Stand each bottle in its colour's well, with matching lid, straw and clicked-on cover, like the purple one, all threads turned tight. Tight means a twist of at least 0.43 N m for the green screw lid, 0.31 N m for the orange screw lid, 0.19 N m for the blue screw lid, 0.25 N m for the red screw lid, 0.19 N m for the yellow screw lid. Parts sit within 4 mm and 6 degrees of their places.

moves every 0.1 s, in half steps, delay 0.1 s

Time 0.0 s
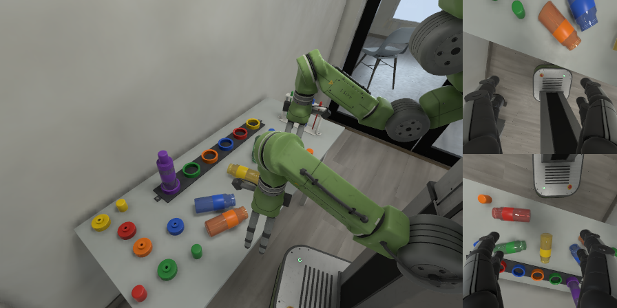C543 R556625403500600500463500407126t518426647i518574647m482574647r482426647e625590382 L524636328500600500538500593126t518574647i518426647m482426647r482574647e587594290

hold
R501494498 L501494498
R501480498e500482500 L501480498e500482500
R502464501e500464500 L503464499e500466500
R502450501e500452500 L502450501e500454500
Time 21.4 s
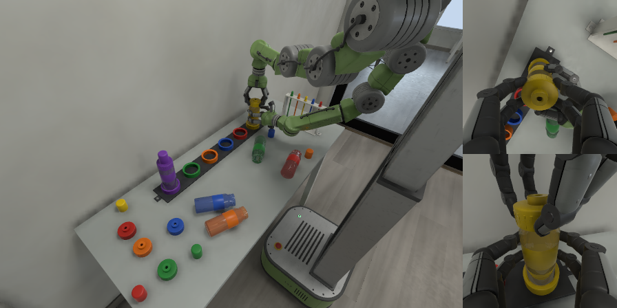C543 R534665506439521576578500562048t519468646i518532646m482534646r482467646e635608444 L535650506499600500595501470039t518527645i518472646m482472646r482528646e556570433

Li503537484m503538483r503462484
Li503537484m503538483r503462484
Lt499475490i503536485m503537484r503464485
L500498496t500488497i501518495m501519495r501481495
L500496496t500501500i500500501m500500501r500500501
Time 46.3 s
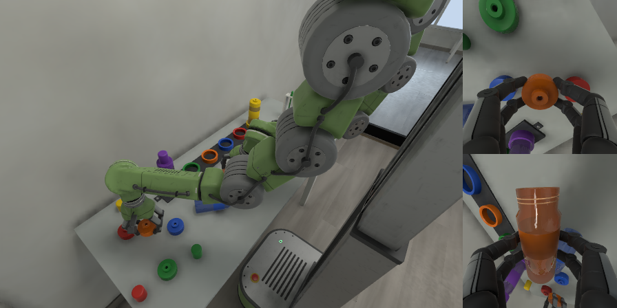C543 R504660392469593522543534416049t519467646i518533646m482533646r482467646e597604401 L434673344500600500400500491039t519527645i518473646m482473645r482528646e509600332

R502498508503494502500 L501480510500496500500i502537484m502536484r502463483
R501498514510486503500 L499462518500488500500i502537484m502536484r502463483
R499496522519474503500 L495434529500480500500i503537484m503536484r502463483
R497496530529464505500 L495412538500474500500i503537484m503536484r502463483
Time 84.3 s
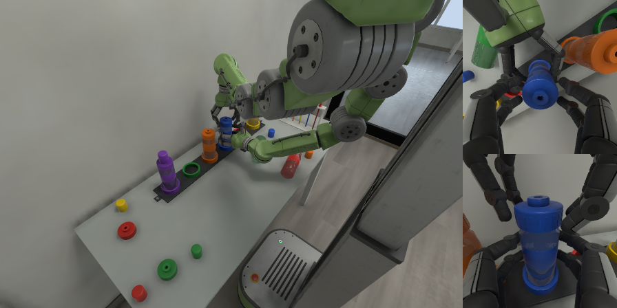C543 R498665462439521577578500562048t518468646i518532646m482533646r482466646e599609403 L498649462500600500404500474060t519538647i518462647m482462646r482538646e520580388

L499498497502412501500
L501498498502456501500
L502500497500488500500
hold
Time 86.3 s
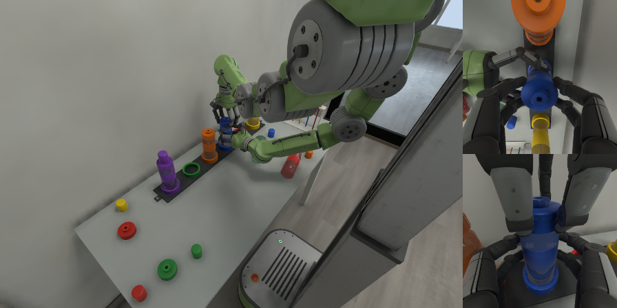C543 R498664462439521577578500562048t518468646i518532646m482533646r482466646e600609403 L498650462500600500426500568039t520527646i518472646m482472646r482528645e520580388

L499498497498612499500
L500498496498612499500
Re497498501 L502498497500612500500e498504499
L502498497500610500500
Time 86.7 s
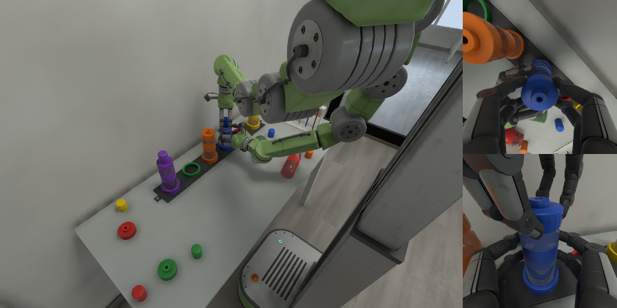C543 R498664462439521577578500562048t518468646i518532646m482533646r482466646e599609403 L497650462500600500508500600039t520527646i518472646m482472646r482528645e519578389

L500498496500606500500
L500498496500582500500
L500498496500556500500
L500498496500542500500
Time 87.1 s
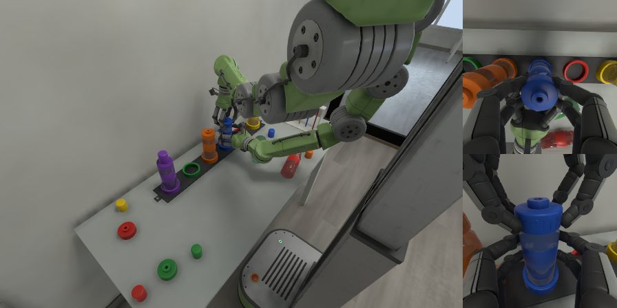C543 R498664461439521577578500562048t518468646i518532646m482533646r482466646e599609403 L498651462500600500568500573039t520527646i518472646m482472646r482528645e520579388

L499498497500538500500
L501498498500538500500
L501498498500538500500
L500498496500540500500
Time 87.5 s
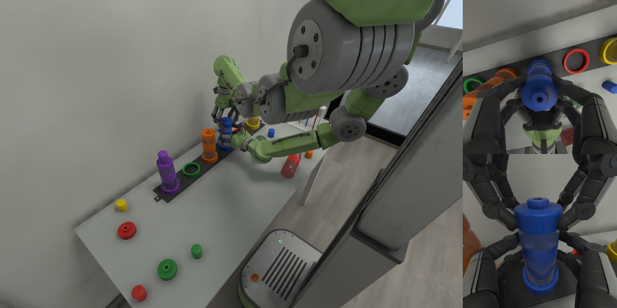C543 R498665462440521577579500562048t518467646i518532645m482533646r482466646e599609403 L498651462500600500586500552039t520526646i518472646m482472646r482528645e519579388

L500498496500538500500
L500498496500530500500
Ri500462486m500460483 L501498498500520500500
L501498498500516500500
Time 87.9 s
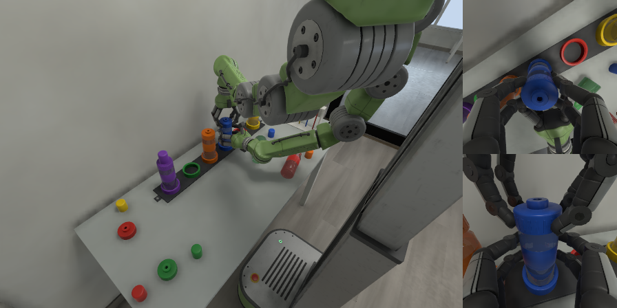C543 R498665462440521577579500561048t518467646i518531645m482532645r482466647e599609403 L498651462500600501595500531039t520526646i518472646m482472646r482528645e519579388

R501498498500498500500 L501498498500500500500t498475490i501537484m501536484r501463484
Li501537484m501536484r501464484
Li501537484m501536484r501464484
Li501537484m501536484r501464484
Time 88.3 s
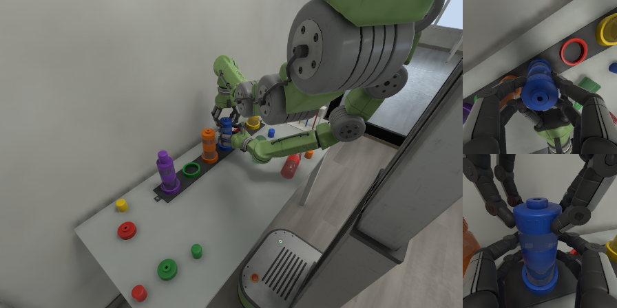C543 R498665462441521578580500560048t518467647i518531645m482532645r482465647e599609403 L498651462500600500595500531039t520526646i518472646m482473646r482528645e519579388

Li502537484m502536484r502464484
R499498497500500500500t500525493i500467489m500465487r500538486 Lt498477491i502534486m502533486r502467486
R500498496t500511498i500484497m500483496r500518496 Lt499490497i501516496m501516496r501484496
Rt500499500i500500501m500500501r500500501 L500496496t500501500i500500501m500500501r500500501
R502498497t500499500i500501500m500501500r500499500 Li500499500m500499500r500501500
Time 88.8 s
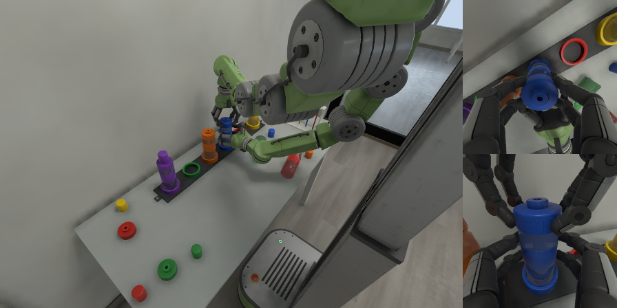C543 R498665462442521578580500560049t518466647i518532645m482532645r482465647e598609403 L498651462500600500595500531039t520527646i518472646m482472646r482528645e519578388

R502498497t500499500i500501500m500501500r500499500 Lt500501500i500499500m500499500r500501500
Rt500499500i500501500m500501500r500499500 Lt500501499i500499499m500499499r500501499
Rt500497500i500503500m500503500r500497500 L501496498t500503500i500497500m500497500r500503500
R504498493t500491499i500510500m500510500r500492499 L501490498t499510500i500491500m500491500r500509500
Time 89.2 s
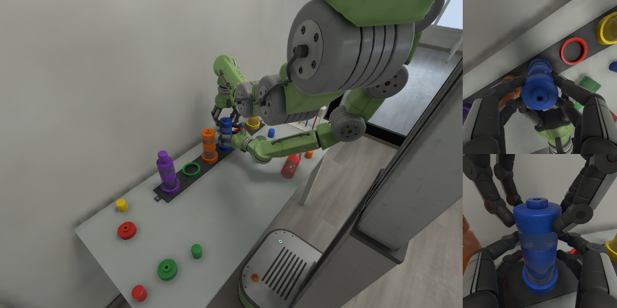C543 R498665461441521578580500560054t518464647i518534646m482535646r482463647e599609403 L498650462500600500595500531044t521529646i518469646m482470646r482531646e519579388

R510496487t500493499m500509500r500493499 L501480498t498509501m500491500
R519492474t500496500i500507501m500506501r500496500 L500460496i500495500m500494500r500505500
R530488462r500499500 L501436498
R537486454 L501424498
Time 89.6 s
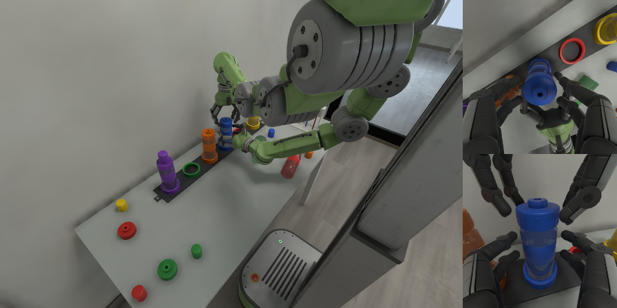C543 R500664459441521578580500561071t518456646i518543646m482543646r482456647e602609402 L498646462500600500595500530062t519539646i518461646m482461646r482538646e520579388

R538488452 L502422497
R530490462 L502438497
R519492474 L499458497
R508496486 L498478499
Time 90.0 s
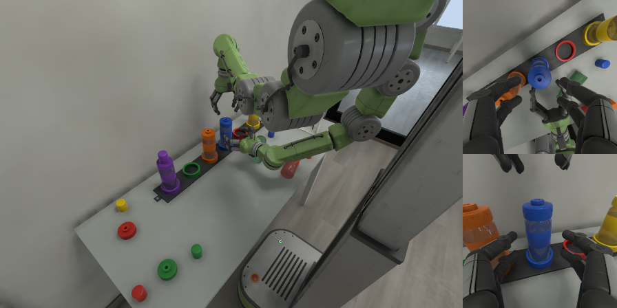C543 R507662450441521578580500561072t518456647i518544647m482544647r482456647e610608403 L498631462500600501595500530062t519539646i518461646m482461646r482538646e520576388

hold
hold
hold
R502498497
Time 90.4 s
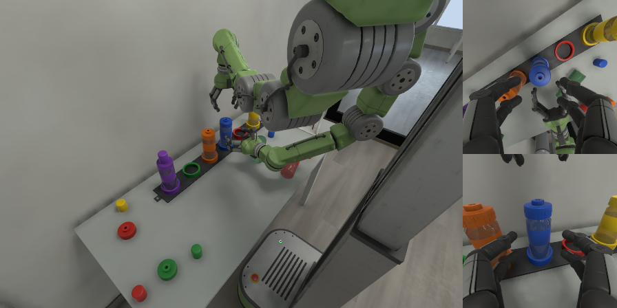C543 R508661449441521578580500561072t518456647i518544647m482544647r482456647e611608403 L497629462500600500595500530062t519539646i518461646m482461646r482538646e519574388

hold
L502498497
L502498497
hold
hold
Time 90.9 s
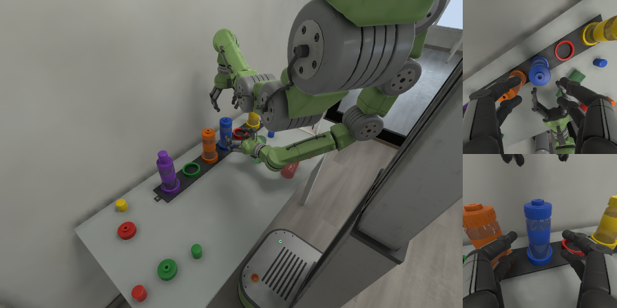C543 R508661448441521578580500561072t518456647i518544647m482544647r482456647e611608403 L498629462500600500595500530062t519539646i518461646m482461646r482538646e519575388

B499502500
B496512500
B492526500
B489538500
B488539501
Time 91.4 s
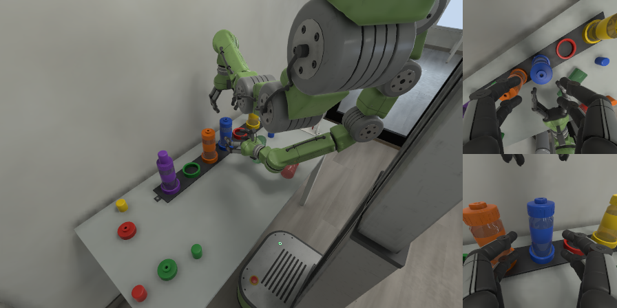C543 R507662445441522578580501561072t518456647i518544647m482544647r482456647e609608398 L497629459500600500595500530062t519539646i518461646m482461646r482538646e518575383

B491529501
B496513500
hold
hold
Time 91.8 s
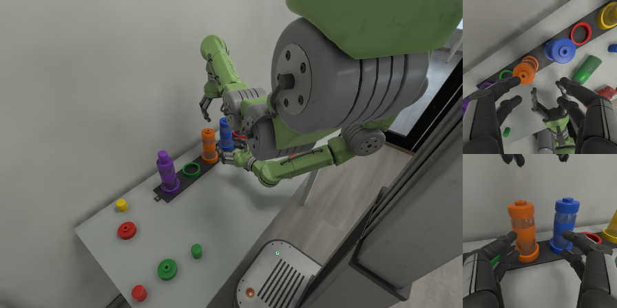C543 R500660429441520578579499561072t518456647i518544647m482544647r482456647e604608387 L489628442501600502595499530062t519539646i518461646m482461646r482538646e512575371

hold
hold
hold
hold
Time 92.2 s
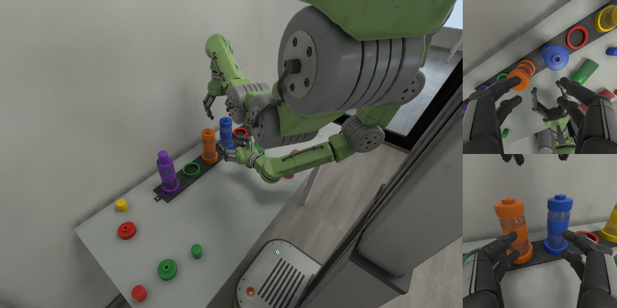C543 R503662434441522578580501561072t518456647i518544647m482544647r482456647e605608387 L492629448500600499595500530062t519539646i518461646m482461646r482538646e513575372

hold
hold
hold
R504500505497500501500
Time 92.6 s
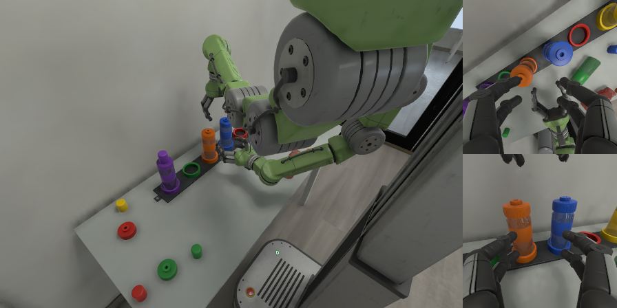C543 R501661431441521578580500561072t518456647i518544647m482544647r482456647e604608387 L490629445500600501595499530062t519539646i518461646m482461646r482538646e513575372

R504498500492502507500
R507498499482506513500
R512496502466514525500 L499498493
R519496506450522536500 L498500492500498500500
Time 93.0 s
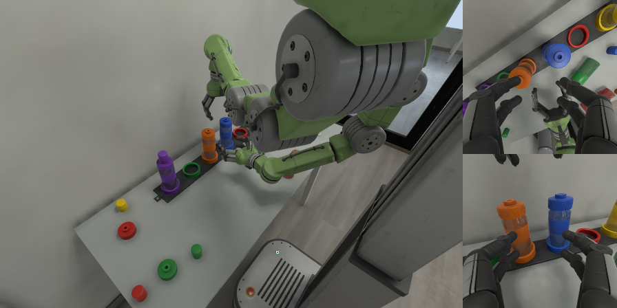C543 R502661433441524577580508559072t518456647i518544647m482544647r482456647e606607387 L491629446500600500595500530062t519539646i518461646m482461646r482538646e513575372

R523498508440526542500 L496504482500488500500
R525500512437530543500 L493508464500474500500
R524498511439534544500 L485518437500454500500
R523496508442538543500 L476526411500436500500
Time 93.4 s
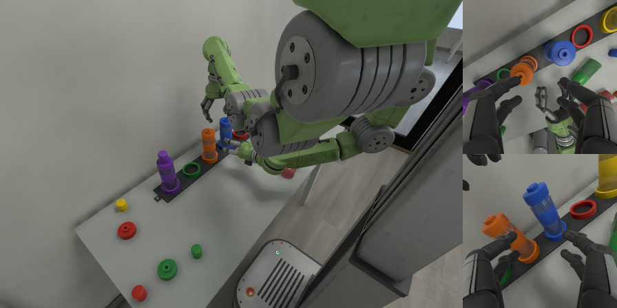C543 R507662435446539575580550532072t518456647i518544647m482544647r482456647e611606386 L490630443500600500592500539062t519539646i518461646m482461646r482538646e513577369

R524498506443542541500 L471532395498428499500
R525498509442546539500 L470532389498424499500
R524498511445548538500 L471532392498422499500
R525498512446550536500 L472534393497420501500
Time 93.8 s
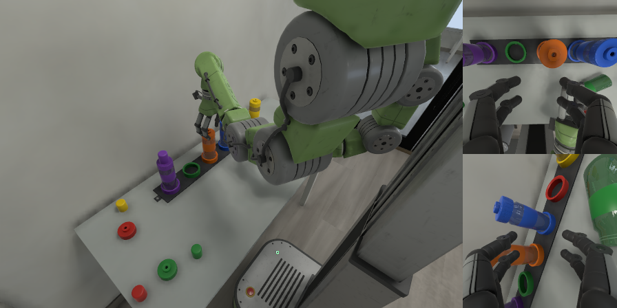C543 R512662437452553570565575488072t518456647i518544647m482544647r482456647e615605384 L485635426500600501568499573062t519539646i518461646m482461646r482538646e513589353

R525500512448554535500 L472534393497422501500
R525500512449556534500 L472534393497422501500
R524498511452558533500 L471534392498422499500
R524498511454562529500 L471532392498422499500
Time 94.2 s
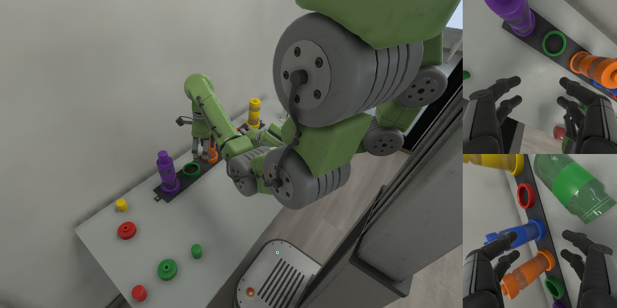C543 R518663440462569561525572435072t518456647i518544647m482544647r482456647e615604381 L478643401500600501510499599062t519539646i518461646m482461646r482538646e516598336

R524500511455564528500 L471532392498422499500
R524500514458566527500 L472534393497422501500
R524498514461568524500 L471534395497422501500
R524498511463570521500 L471534395497422501500
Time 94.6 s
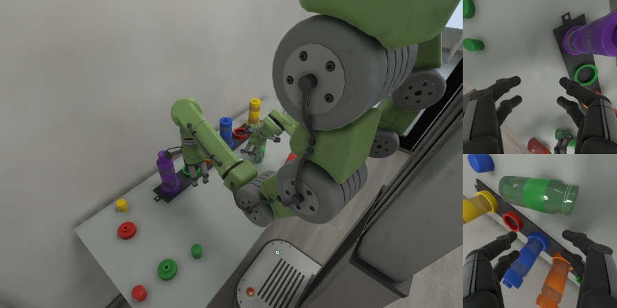C543 R523663442472581552475546415072t518456647i518544647m482544647r482456647e611604379 L472650378501600501454499589062t519539646i518461646m482461646r482538646e521603321

R524500511464572519500 L472532393497424501500
R524500511465574517500 L472532393497424501500
R525500512469574515500 L471532392497422501500
R524500511471576511500 L471532392497422501500
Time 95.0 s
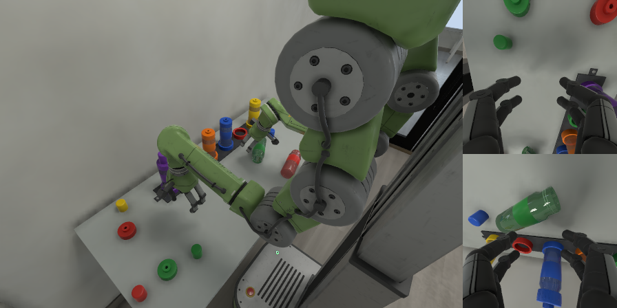C543 R528663444483590540428517432072t518456647i518544647m482544647r482456647e605605380 L466656356501600501414500551062t519539646i518461646m482461646r482538646e528606313

R523500513472578510500 L472534390499422502500
R523500513476578507500 L471532392499424502500
R524500511479576504500 L471532395497424501500
R522500510481570501500 L472530402497428501500
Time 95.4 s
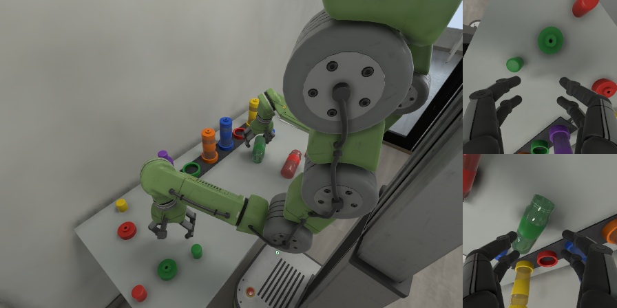C543 R533664446493596529404502473072t518456647i518544647m482544647r482456647e598606384 L460663336500600501400500503062t519539646i518461646m482461646r482538646e533607311

R517498507487554499500 L478522424497446501500
R511498504492534498500 L487514449497464501500
R506500501498516499500 L494506474497482501500
R504500500 L499502490
